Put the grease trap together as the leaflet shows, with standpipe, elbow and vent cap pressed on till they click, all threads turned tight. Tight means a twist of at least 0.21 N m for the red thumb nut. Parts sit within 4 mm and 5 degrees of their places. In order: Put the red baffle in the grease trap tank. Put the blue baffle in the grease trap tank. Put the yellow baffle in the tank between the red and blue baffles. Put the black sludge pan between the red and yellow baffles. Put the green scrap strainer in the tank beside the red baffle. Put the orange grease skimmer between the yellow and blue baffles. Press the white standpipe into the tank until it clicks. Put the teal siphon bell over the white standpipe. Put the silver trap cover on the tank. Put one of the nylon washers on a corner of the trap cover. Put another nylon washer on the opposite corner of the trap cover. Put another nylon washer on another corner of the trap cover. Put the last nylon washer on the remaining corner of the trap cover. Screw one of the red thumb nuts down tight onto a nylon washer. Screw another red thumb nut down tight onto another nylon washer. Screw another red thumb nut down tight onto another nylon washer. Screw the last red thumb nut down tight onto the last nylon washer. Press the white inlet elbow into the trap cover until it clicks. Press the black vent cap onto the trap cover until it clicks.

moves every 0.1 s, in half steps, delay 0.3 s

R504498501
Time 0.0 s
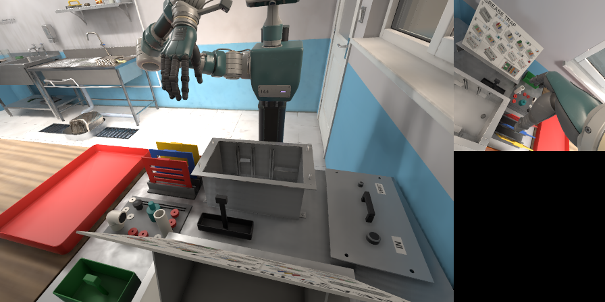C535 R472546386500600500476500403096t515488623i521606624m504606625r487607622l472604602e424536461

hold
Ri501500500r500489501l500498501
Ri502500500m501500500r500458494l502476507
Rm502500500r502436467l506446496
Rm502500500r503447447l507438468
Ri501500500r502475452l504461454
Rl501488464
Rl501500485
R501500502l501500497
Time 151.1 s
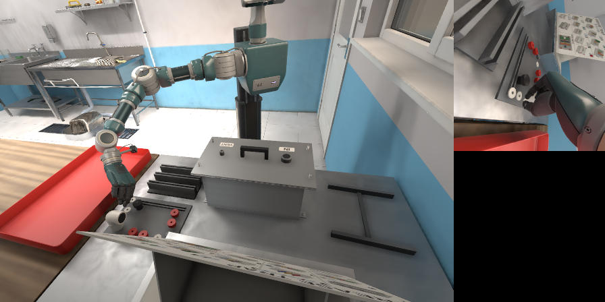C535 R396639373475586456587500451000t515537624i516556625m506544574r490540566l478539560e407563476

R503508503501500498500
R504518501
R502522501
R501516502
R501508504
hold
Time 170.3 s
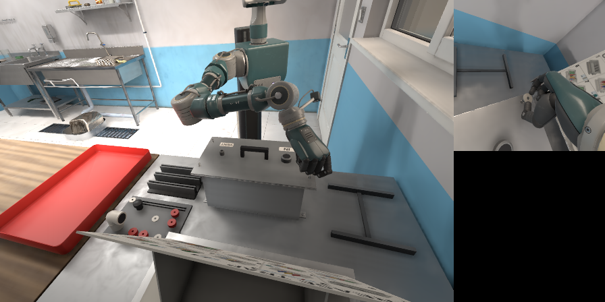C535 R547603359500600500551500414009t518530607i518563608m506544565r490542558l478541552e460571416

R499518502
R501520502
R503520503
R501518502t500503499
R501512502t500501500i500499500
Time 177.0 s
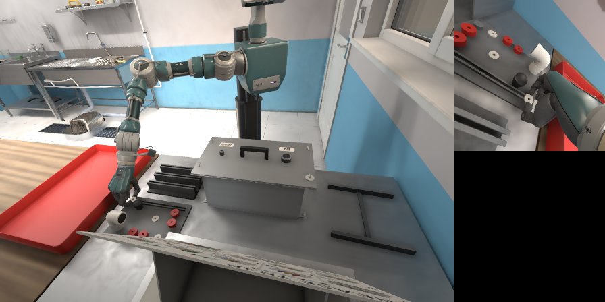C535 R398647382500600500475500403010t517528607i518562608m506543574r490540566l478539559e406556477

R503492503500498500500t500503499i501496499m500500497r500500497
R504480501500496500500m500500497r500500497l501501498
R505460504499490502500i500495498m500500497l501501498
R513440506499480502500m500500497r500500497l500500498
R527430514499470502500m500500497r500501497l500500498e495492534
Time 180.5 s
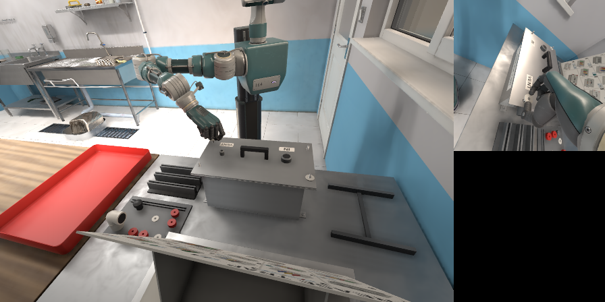C535 R476606413501600500588499452009t518530606i518562608m506545564r490542557l478541552e405553489

Rt500498500i500501500
Rt500498499i500503500
R502498501t500497500i500503500
Rt499493500i499508500m500499504r500499504l500499502
Rt499495501m500499507l501498503
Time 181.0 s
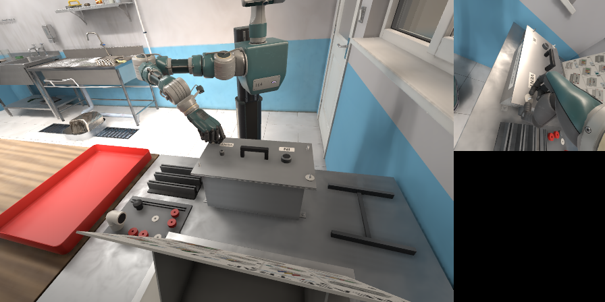C535 R476609413501600500588499452010t518529607i518563608m506545564r490542557l478541552e405553489

Rt499497500m500499507l501499505
R503496503m500500506r500500502
R503480503r500500502l500500504
R500464500r500500502l500500502
R492464492500502500500r500500502l500500502
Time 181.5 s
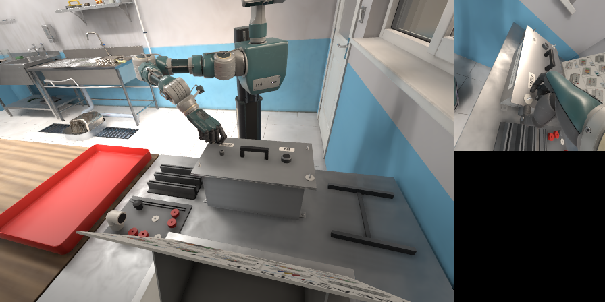C535 R476609413501600500588499452020t517523607i517571608m506543570r490541561l479539555e405553488

R481474480500504500500r500500502
R460488458500506500500
R439498435500508500500r500500501
R428510424499508502500r500499501
R424516421499508502500
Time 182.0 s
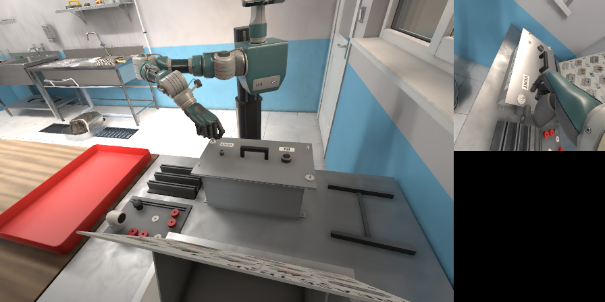C535 R474603411501600499587499451020t517523606i517571608m506543574r490541564l478539559e405553488

R424518423499508502500r500499501
R424520423500510500500
R426522424499510502500
R426528424499508502500
R429536425499508502500
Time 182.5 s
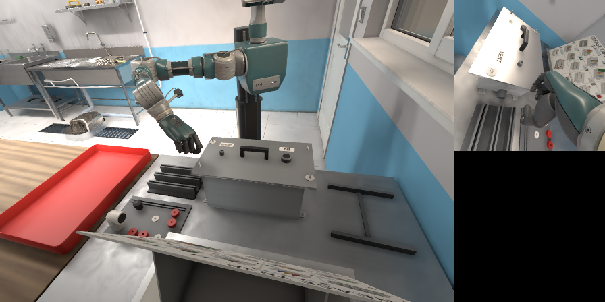C535 R456605392500600500583500445020t517523606i517571608m506543574r490540566l478539560e406555480

R430548429499510502500
R437560435498512501500
R445572443498512501500
R456588457499510502500
R467594468499510502500
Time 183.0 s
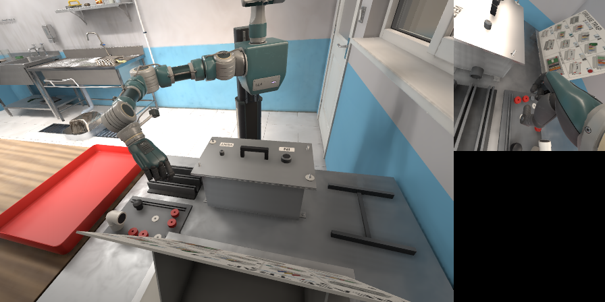C535 R436614372500600501579500438020t517523606i517571608m506543574r490540566l479539560e410560466

R482586483499508502500
R493568494498506501500e513518477
R500550500
R501532502
R501518502
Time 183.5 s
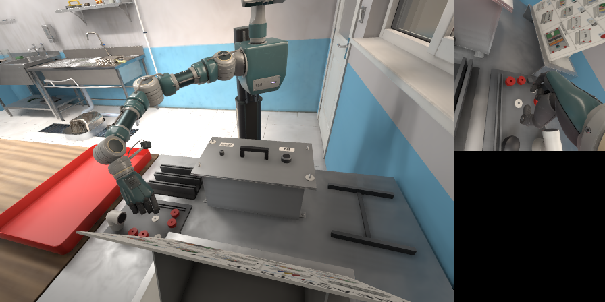C535 R426636361500600501573500432020t517523606i517571608m506543574r490540566l479539560e415568454

hold
hold
hold
hold
hold
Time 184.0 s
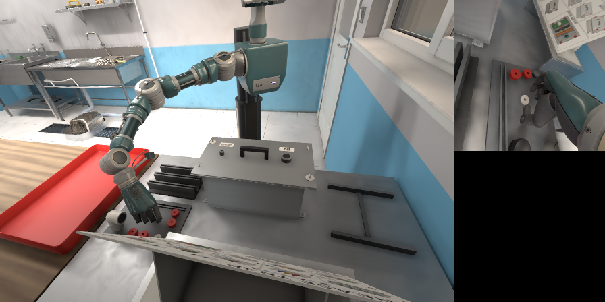C535 R426644360500600500572500431020t517523606i517571608m506543574r490540566l479539560e416570452

hold
hold
R503506505
R503516505
R503522505502502501500
R501518502
R501510502
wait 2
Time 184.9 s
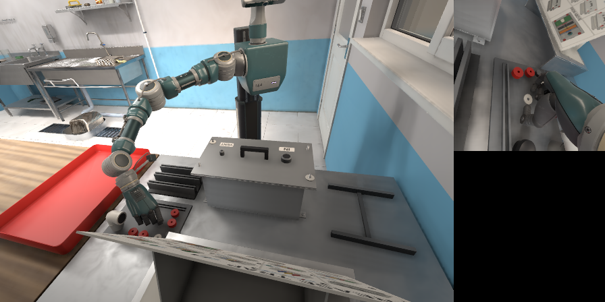C535 R426648361500600501572500430020t517523606i517571608m506543574r490540566l479539560e417571452

Rt501505500i501495500
hold
hold
Rt500502500i500495500
hold
Rt500502500i500495500
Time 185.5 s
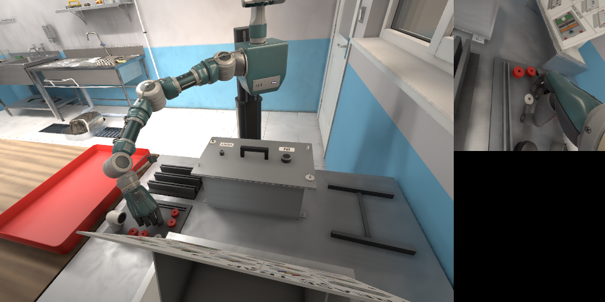C535 R426648361500600500571500430015t517526606i517568607m506543574r490540566l479539560e417572451

Rt500503500i500496500
Ri500496501
Rt500500499i500499500
Rt500502498i500497498m500500498r500501498l500500498
Ri501497498m500500497r500500497
